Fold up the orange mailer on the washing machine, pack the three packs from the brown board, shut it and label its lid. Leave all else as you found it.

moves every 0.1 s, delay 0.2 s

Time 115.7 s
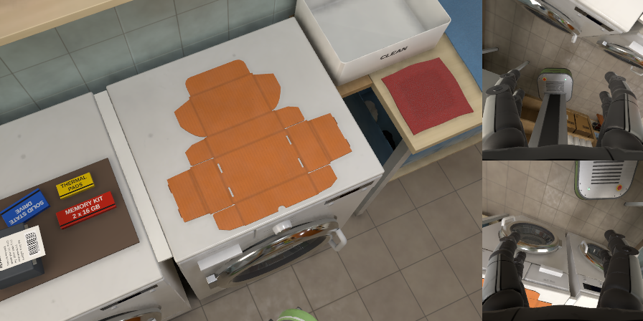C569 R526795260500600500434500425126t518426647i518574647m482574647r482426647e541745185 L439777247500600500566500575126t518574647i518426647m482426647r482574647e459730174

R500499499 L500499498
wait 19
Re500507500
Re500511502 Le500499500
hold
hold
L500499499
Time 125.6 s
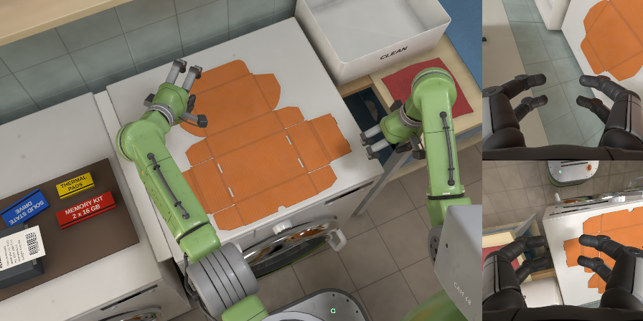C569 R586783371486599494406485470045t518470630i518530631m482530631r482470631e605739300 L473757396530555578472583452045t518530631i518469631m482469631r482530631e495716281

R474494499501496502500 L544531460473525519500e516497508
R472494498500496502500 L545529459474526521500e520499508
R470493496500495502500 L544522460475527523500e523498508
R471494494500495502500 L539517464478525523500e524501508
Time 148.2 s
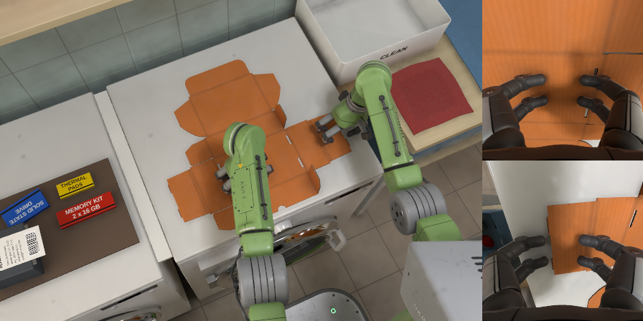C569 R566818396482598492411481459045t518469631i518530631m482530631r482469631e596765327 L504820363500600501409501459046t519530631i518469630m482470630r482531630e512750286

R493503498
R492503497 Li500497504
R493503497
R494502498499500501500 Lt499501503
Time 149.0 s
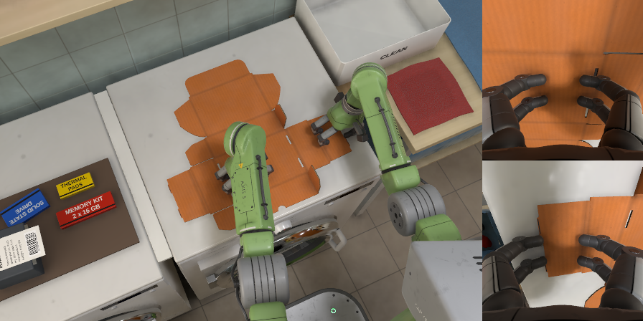C569 R563818395481598491411479459048t518466631i518530631m482530631r482467631e595765327 L504819363500600501409501458045t518531631i518469631m482470630r482531631e512750287

R496489499496500510500r500505499 Lr500501503
R495489499496500510500t500508498r500506499 Lt500501502
R494489498495500511500r500506499
R493488498494500512500t500509498r500507498
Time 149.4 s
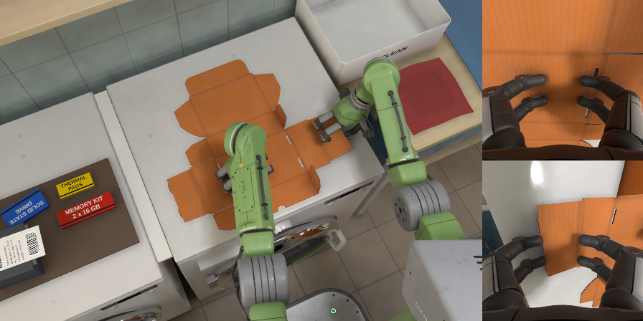C569 R563814395470594486414467460049t518466632i518530631m482530631r482466631e598764329 L504820363500600501409501459045t518531631i518470630m482470630r482531631e512750286

R492488497494500513500t500509498r500507498
R490489497494500514500t500509498
R489490496493500514500r500505500
R488491496493500514500 Lt501501502r500500503
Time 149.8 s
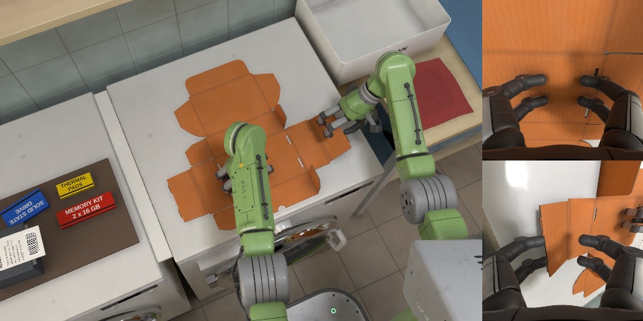C569 R562808395455587480421451463045t518469630i518530631m482530631r482470630e600760331 L504820363500600501409501459045t518531631i518470630m482470630r482531631e512750286

R490494496494501512500
R492497497495500509500t500501501r500498503
R494499499497500505500t500499502r500496503 Lt500501502
Rt500497502r500494503
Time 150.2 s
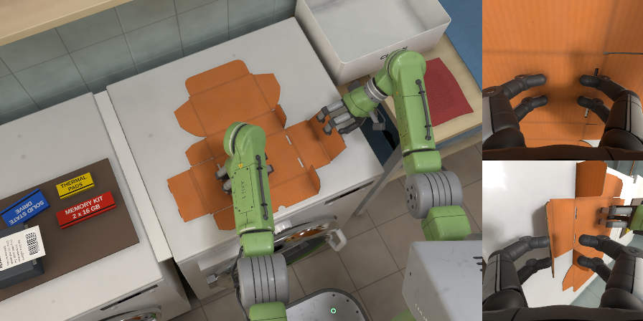C569 R559803393441576474431435468039t518475628i518530631m482530631r482476628e603758333 L504820363500600501409501459045t519530631i518469630m482470630r482531630e512750286

Rt500496502r500493504
R496503499499500501500t500496502r500493503
Rt500496502r500493504
Rr500493503
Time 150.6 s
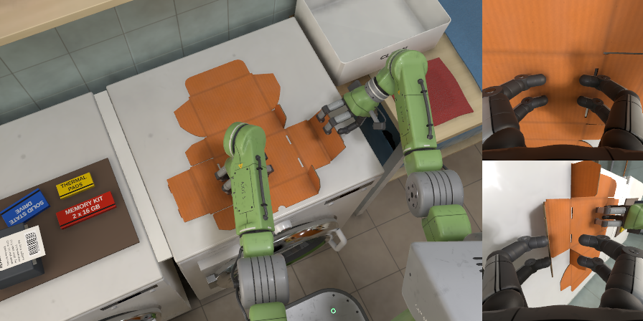C569 R559803393439575472432433469041t518473629i518530631m482530631r482473629e603758334 L504820363500600501409501459045t519530631i518469630m482470630r482531630e512750286

Rt501497502r500493504 Lr500500503
Rt501497502
Rr500494504
Rt500498502 Lt499502502
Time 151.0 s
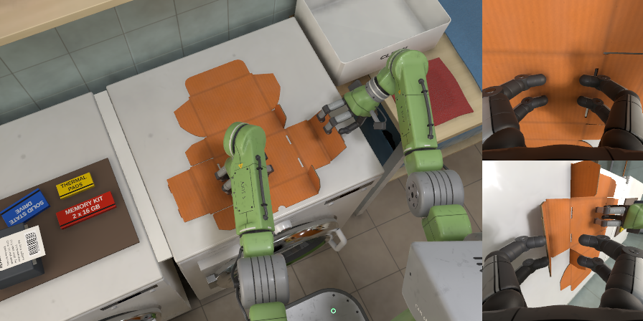C569 R559802393439574473433433469044t519470630i518530631m482530631r482470630e603758334 L504820363500600501409501458045t519530631i518469630m482470630r482531630e512750286

hold
Rr500495503
R497504500499500500500t500500501
R499503501500500499500
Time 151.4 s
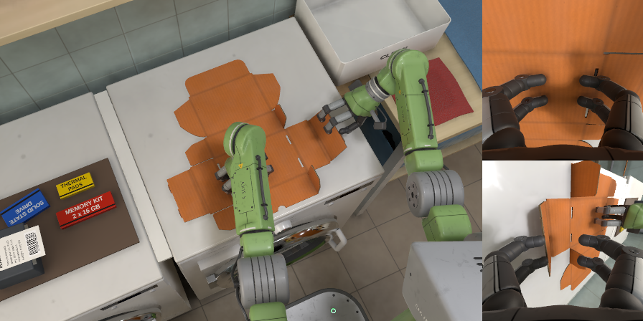C569 R559802393439574473432433469046t519468631i518530631m482530631r482469631e603758334 L504820363500600501409501458045t518530631i518469630m482470630r482531630e512750286

R503503502501500496500
R506504503503500493500 Lt500502502r500499503
R508510504504499489500t500501500r500500501
R508516505506499486500t500501499r500504498 Lt501502502
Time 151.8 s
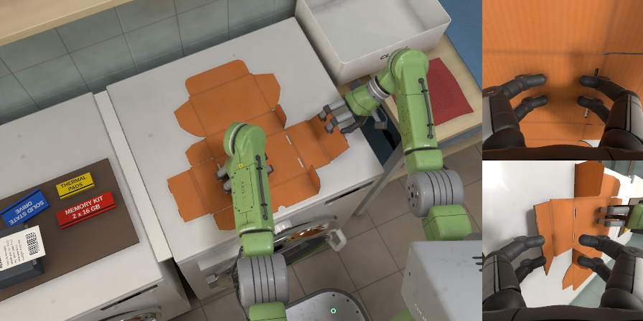C569 R561803394442577474430437468046t518468632i518530631m482530631r482465633e603758334 L504820363500600501409501458045t518530630i518469630m482470630r482531630e512750286

R506522504507500484500
R503525502507500484500r500504498
R500522501506500486500r500502499
R496519499506500488500
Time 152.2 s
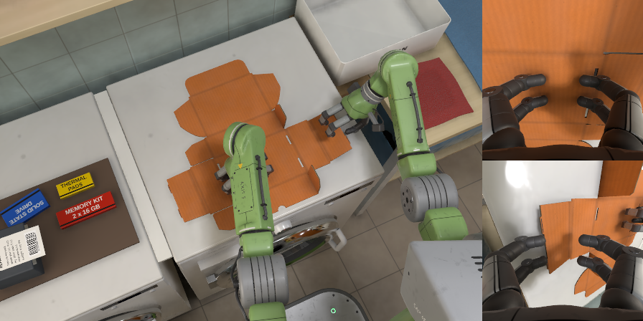C569 R564811395459589481419455463045t518469631i518530631m482530631r482468632e601760332 L504820363501600501409501459045t519530630i518469630m482470630r482531630e512750286

R491514497505500490500
R488508495503500493500 Lt500503503
R486502495502500495500
R485498494502501497500
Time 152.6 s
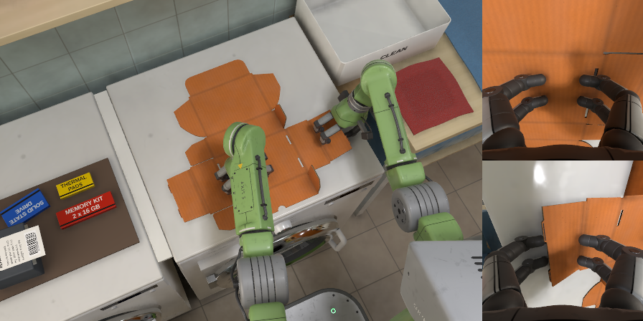C569 R563818395474596488413471460045t518469631i518530631m482530631r482469631e597764328 L504820363501600501409501459045t519530630i518469630m482470630r482531630e512750286

R486492495501500498500
R489487496
R491481497499500501500 Li500497504
R492478497498500504500 Lt499503503
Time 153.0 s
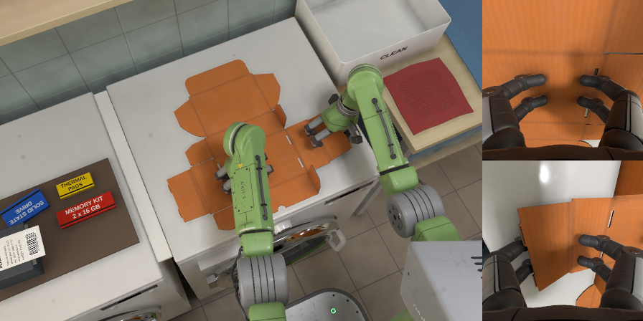C569 R558815392478597490412476459045t518469631i518530631m482530631r482469631e595765326 L504820363500600501409501459045t519530630i518469630m482470630r482531630e512750286

R489475496497500506500
R486472495496500507500
R482471494496500508500r500501499e499489503
R479473492496500509500t500501499e498492503
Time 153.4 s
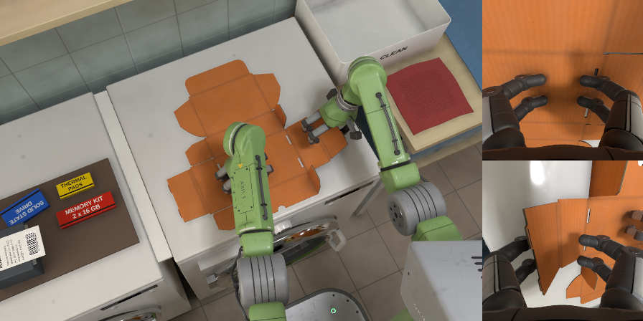C569 R554806390472595488413470460045t518469631i518530631m482530631r482469631e594761326 L504820363501600501409501458045t518530631i518469630m482470630r482531630e512750286

R475476490495500509500 Lt500503503
R472479489495500509500
R471484488496500509500
R470488487496500509500
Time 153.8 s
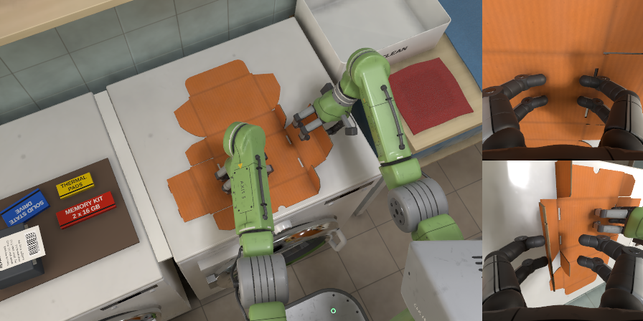C569 R544795386461590482418457463045t518469630i518530631m482530631r482469630e593757327 L504820363501600501409501458045t518530631i518469631m482470630r482531630e512750287

R473492489496500508500 Lt501503503
R480495492497500506500t500501500
R488498496t500501500
hold
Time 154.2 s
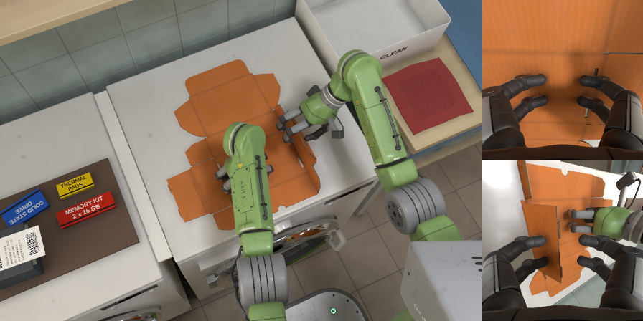C569 R533789381451584478424446465045t518469630i518530631m482530631r482470630e592755326 L504820363501600501409501459045t518530631i518469631m482470630r482531630e512750287

hold
hold
R501497502502500499500t500501501 Li500497503
R503492503504500498500 Lt500503502
R506486503507500496500
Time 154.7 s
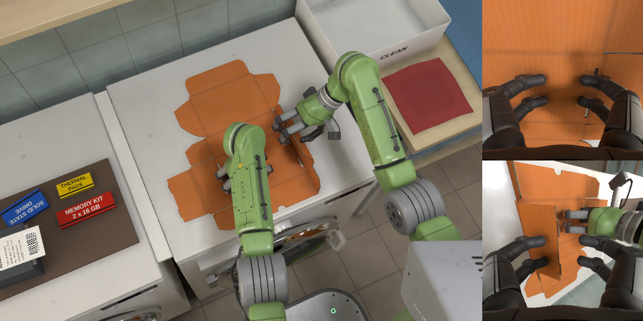C569 R531789380449583477424444466044t518470630i518530631m482530631r482470630e591755326 L504820363501600501409501459045t519530631i518469631m482470630r482531630e512750287

R507483503509500495500 Lt499504502
R506483502511501492500
R502486501511501490500t500499500
R497492499509501490500 Lt500503503
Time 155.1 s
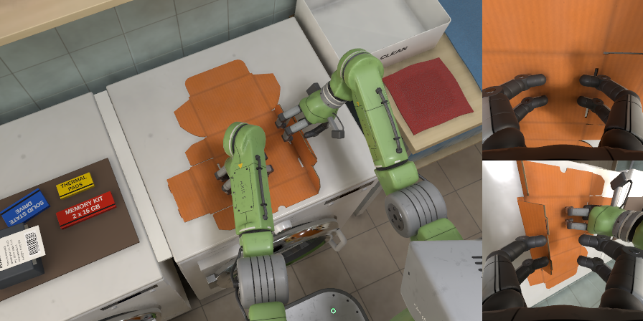C569 R534784381453587485422451461044t518470631i518530631m482530631r482470630e591754324 L504820363501600501409501459045t519530630i518469630m482470630r482531630e512750286

R493499496506501490500
R490505494504501491500 L501514496r500499504
R488508493503501492500 L501512496
R487509492503501492500 L501506496
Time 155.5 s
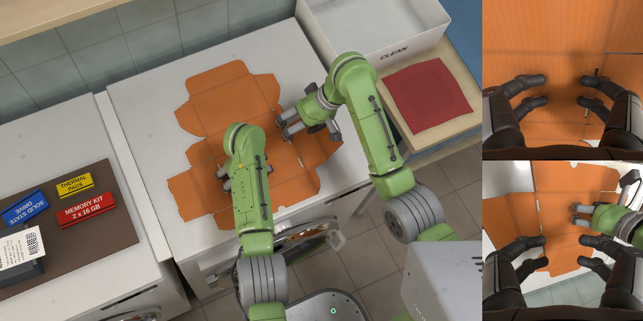C569 R534780381465594498416468457045t518470631i518530631m482530631r482470630e589753321 L504820363500600501409501459046t518531630i518469630m482470630r482531630e512750286

R487511491502501492500 L500498497t500503502r500499503
R488516490501501491500 L494490500500500498500
R489522488500501490500 L485483505501500497500t500499499i500502499m500503500r500497498
R490530487498501490500 L472482513503500495500t500494497i500509496m500507498r500493495
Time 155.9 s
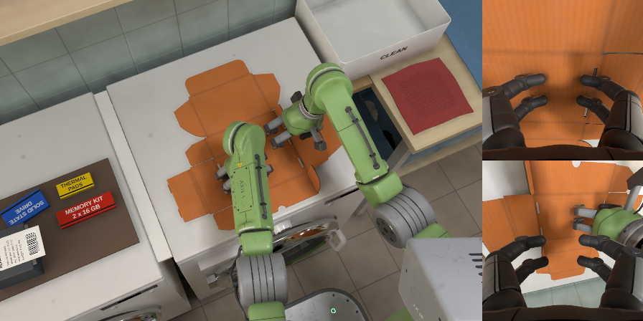C569 R529784378477597502412480457045t518470631i518530631m482530631r482470630e584754319 L504819363501600500409501459049t518532633i518468633m482470630r482530632e512750286

R491536488497500490500 L460486519503499494500t500491496i500514494m500512496r500488493
R493540491497500491500 L453489522503499493500t500500499i500499500m500499500r500502499
R495540494498500494500e494505501 L451490524503500493500t500503500i500495500m500494502r500507501e469493528
R497539496500500497500e498500499 L454494522503500494500t500504501i500493502r500509503e469495526
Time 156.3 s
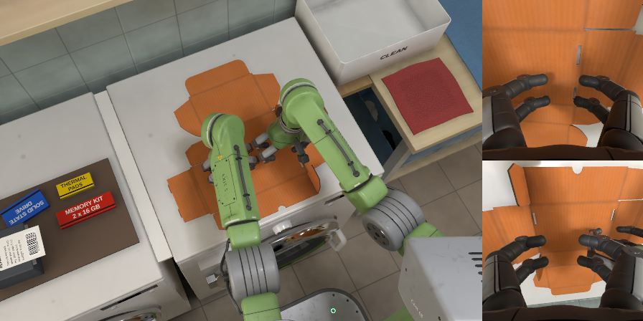C569 R525796373491600500410492458045t518470631i518530631m482530631r482470630e579756318 L493813368507600503409508458038t518528630i518474630m482475629r482524629e507746291

R499536497e501498497 L461498519503500495500i500497500e472496524
R500529497501500500500 L470505514
R501524497 L479511509
R500519499 L486512506501500501500
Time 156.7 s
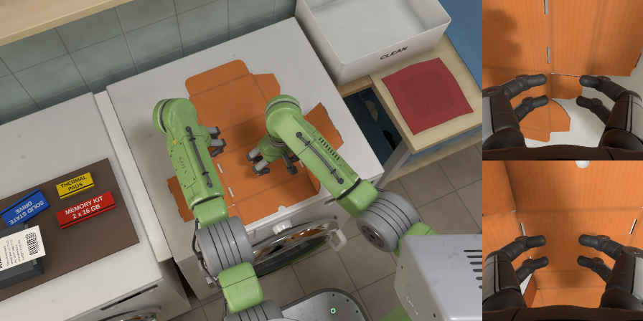C569 R523813372498600498409498458045t518470631i518530631m482530631r482470630e578756317 L474811378517598506411518459045t518530630i518470631m482470630r482530631e494743302

R501515500 L492510504
R501512499r500499501 L497505502
R501514498
Rr500499502
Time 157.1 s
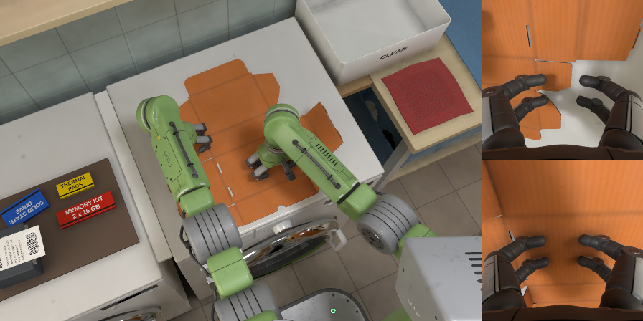C569 R523820372498600499409498458044t519470630i518530630m482530630r482470629e578759317 L467815381518598507411519459045t518530631i518470631m482470630r482530631e489742307

Rm500501501 L500501501
Ri500501502r500499503
Rt500500503m500501502
hold
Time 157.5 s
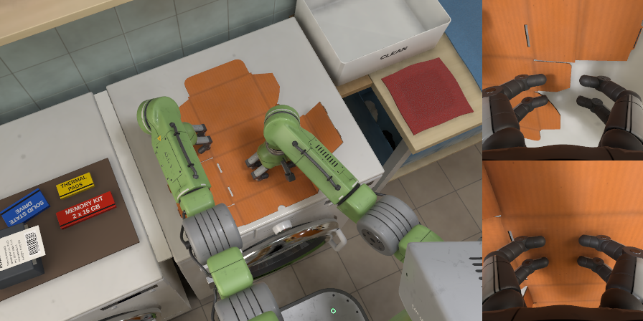C569 R523820372498600500409498458045t519469629i518530629m482530630r482470629e578759317 L467815381517598508411519459045t518530631i518470631m482470630r482530631e488742307

Rr500498504
Rt500500504i500501503 L499501502
Rr500498504 L499501503
Rr500498504 L499501503
Ri500502503m500502502
Rr500497504
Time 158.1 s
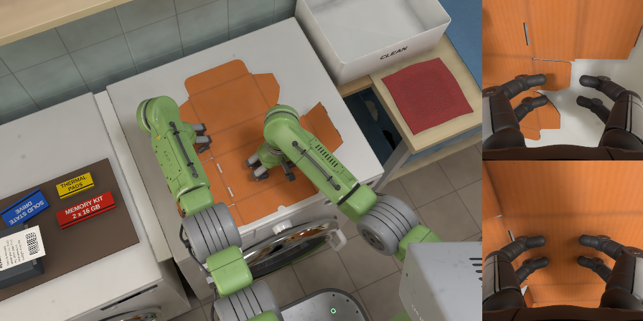C569 R523820372498600500409499458044t519470630i518530630m482530630r482470630e578759317 L467815381517598508411519459045t518530631i518470631m482470630r482530631e488742308

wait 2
Rt499499503 L499504501
Rr500496504 L500507501e500505500
L501509502
L502509503
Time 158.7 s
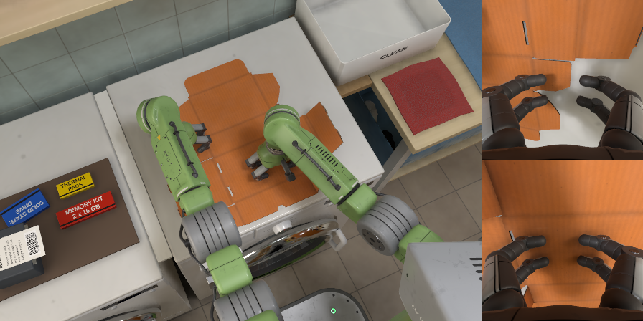C569 R523819372498600500409499458044t518470630i518530631m482530631r482470630e578759317 L467816381517598508411519459045t518530631i518470631m482470630r482530631e488741308

L503506504
Rt500498503i500503502r500495504 L504504503
Rt500498504m500503501 L506503503t500501501i500501500m500501500r500499500
L507502503t500497499i500505498m500505498r500495498
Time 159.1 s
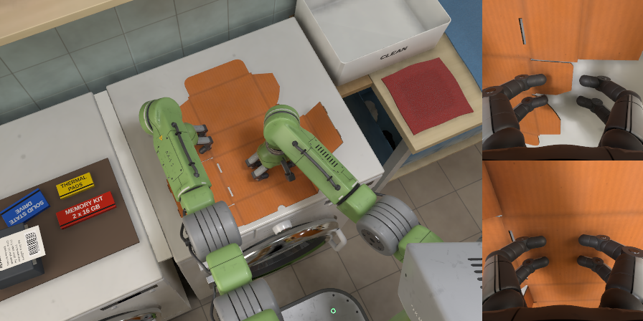C569 R523819372498600500409499458044t518470630i518530631m482530631r482470630e578759317 L468819382517598508411519459045t518530630i518470631m482470630r482530631e488743309

L507502504t500496499
Rt501497504 L506502504500500499500t500497499i500503499m500503499r500497499
Lt500501500i500497501m500496501r500504501
Rr500495504 L504499503501500498500t500501501
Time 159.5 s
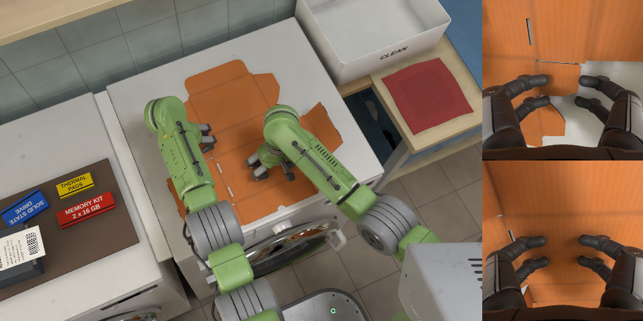C569 R523819372499600500409499458044t518470631i518530631m482530631r482470630e577759317 L470819383517598508411518459040t518530630i518473629m482474629r482526629e489743309

Ri500504502r500495504 L503496502502500496500t500500501r500504501
Re502505499 L502493501503500494500e496504495
L500491501503500493500t500496500e494502495
Rt500497503 L501490501503499492500e493499496
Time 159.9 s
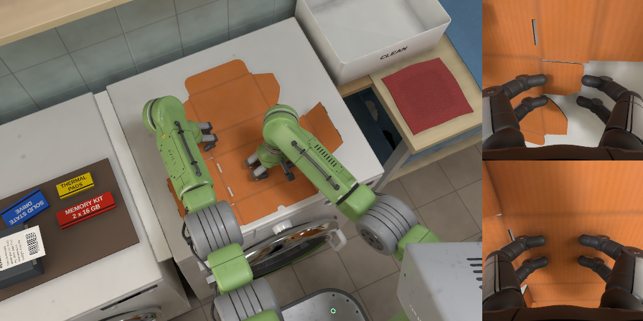C569 R523819372499600501409499458044t519470631i518530631m482531631r482470630e577759317 L471818384520597509411522460047t518534631i518470630m482470630r482530630e489743309

L502488502504499491500t500495499e492496497
Rt499497503 L502488502504500491500t500494498e492496497
Rr500495504 L503489502504500491500e493498497
Rm500501501 L504490503504500491500t501493498
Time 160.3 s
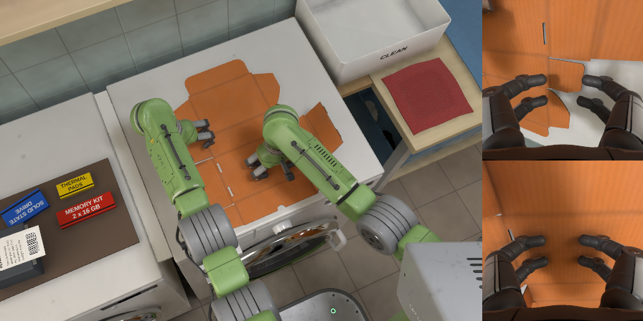C569 R523819372499600501409499458045t519470631i518530631m482531631r482469630e577758317 L471813384531594515415534460048t518534632i518470630m482469630r482530630e487743307

Ri500505502 L504490503504500491500
L504490503504500492500
L501492501503500494500t500496499
L497494499e495501497
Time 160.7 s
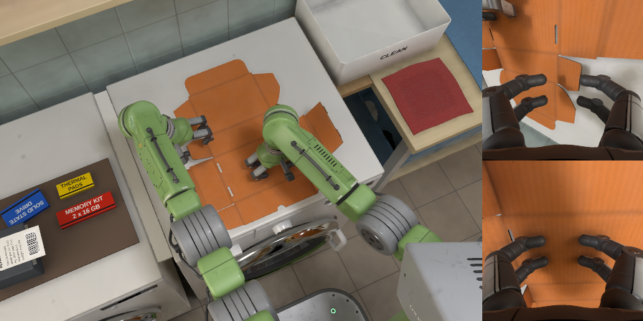C569 R523819372499600501409499458045t518469631i518530631m482531631r482469630e577758317 L472808384542589519419546463043t519529630i518470630m482469630r482530630e483741306

L493501498499500502500t499501500
L493511497496499506500t499503501
Rm500501500 L494519497495499510500t500504501
Rt500498503 L497522498495500512500
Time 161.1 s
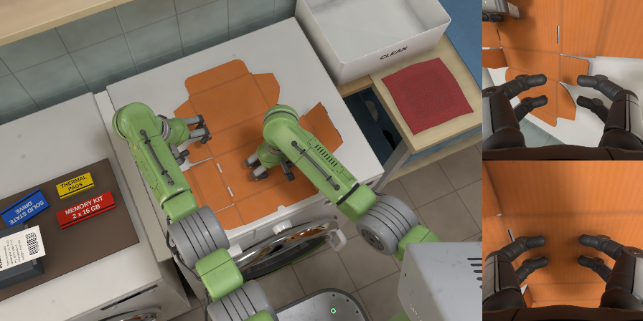C569 R523819372498600501409499458045t518470631i518530631m482531631r482469630e577759317 L470807384543588520420547464041t519527629i518470630m482469630r482530630e482741305

Re502504499 L501521498495500512500e513514501
L505516498495500511500e514513500
Rm500500501 L510511500496500509500e515509500
Rr500494504e502504499 L513505504497500507500e513504503
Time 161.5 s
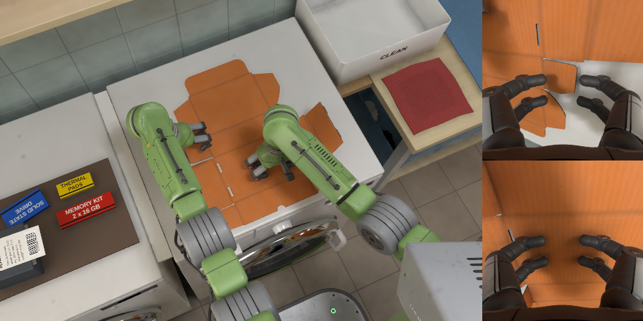C569 R523819372499600501409499458045t518470631i518531630m482531631r482470630e577758317 L469816382528595513414531460044t519530630i518470630m482469630r482530630e486745306

L513500506498500505500
L513494507499500503500
Rt501497503m500499500 L513487506499500501500
L514483506
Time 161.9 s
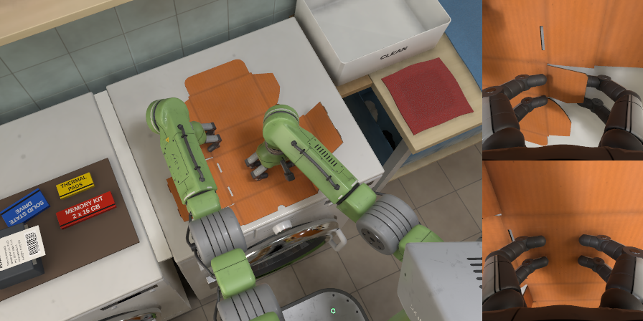C569 R523819372498600501409499458045t518470631i518531630m482531631r482469630e577758317 L474817383519598510411522459045t519531630i518470630m482469630r482530630e491747307

L516481508
R503515497 L521482510t499499500
L526487512
L528494513r500499500
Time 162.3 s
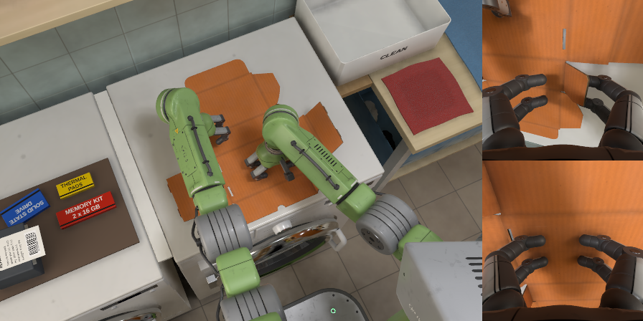C569 R523819372499600501409499458046t519469630i518531630m482531631r482469630e577758317 L480810386519598509411521459045t519531630i518470630m482469630r482531630e494745308

L528504513t500499500
Rt500498503 L527511512
Rt499498504i500504503 L523517511
Rr500495504 L518520509
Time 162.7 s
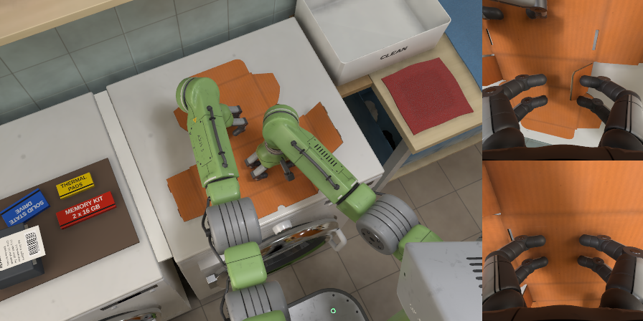C569 R523819372498600501409499458046t519469630i518531630m482531631r482469630e577758317 L491809391519598509411521459045t518531631i518470630m482469630r482530631e499742311

L512519506
L507514503
L503508501
hold
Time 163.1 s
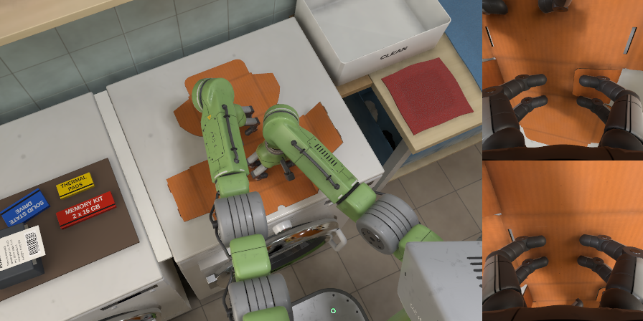C569 R523819372498600500409499458045t518470631i518531631m482530631r482469630e577758317 L498816394519598508411521459044t518530630i518470630m482469630r482530630e502743315

Rt500497503r500495504 L501505501500500500500t500501501r500501501
hold
Ri500503502 Lr500501502
L501503500
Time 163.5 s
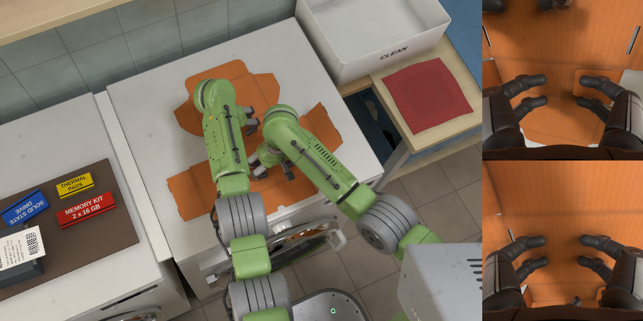C569 R523819372498600500409499458045t518470631i518531631m482530631r482469630e577758317 L498817394518598509411520459044t518530630i518470630m482469630r482530629e502743315

L500499500t501501502
L498493499r500501502
L493483497
L487475495t500499500
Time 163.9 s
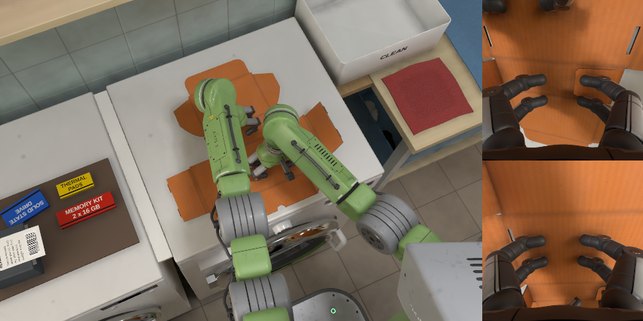C569 R523819372498600500409499458045t518470631i518531631m482530631r482469630e577758317 L498816394518598509411520459045t519531631i518470630m482469630r482531631e503743315

Rt500496503 L480472491t499499499
L475474487t499500500i500501500m500501500
Ri500502502 L474478480t500498499i500505499m500505499r500496499
L478484473t500500499i500499501m500500501r500499499e492506478
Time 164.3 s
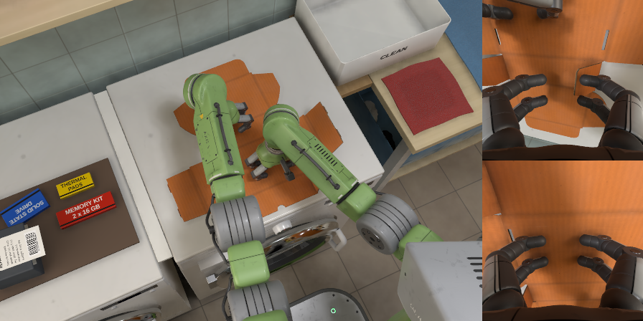C569 R523819372498600500409499458045t518470631i518531631m482530631r482469630e577758317 L492806392518598509411521459044t519531631i518470630m482469630r482531632e501742312

Re502507499 L485492462e498515469
L492498454t500501500i500497501e503521463
Re503507499 L495503449m500499500e506521457
L497504448498500501500
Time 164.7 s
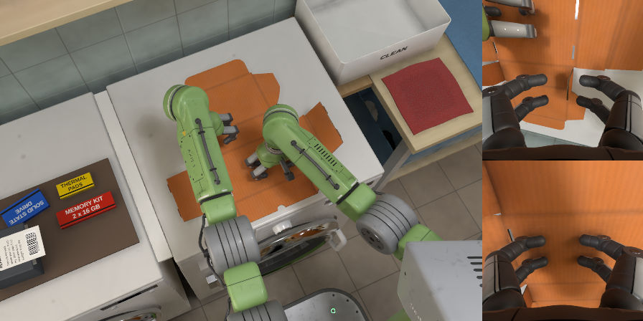C569 R523819372498600501409499458045t518469631i518531630m482530631r482469630e577758317 L484800378519598510411521459044t518530630i518470631m482470631r482530631e498744302

L497505447
L499507448
Rt500497504 L503514451
L508521455
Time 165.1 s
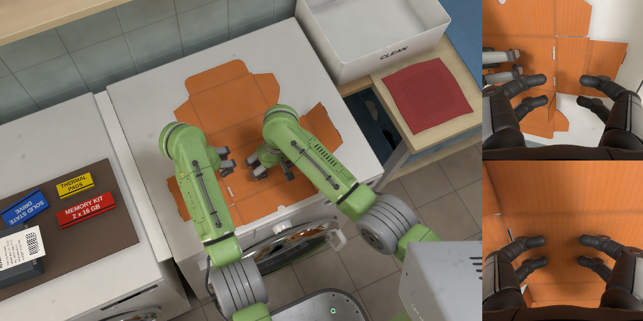C569 R523819372498600501409499458045t518469631i518531630m482530631r482469630e577758317 L483801356517598509411519458045t519531631i518470631m482470631r482530631e501752284

L513527460
L515530465
L513525473
L509518482
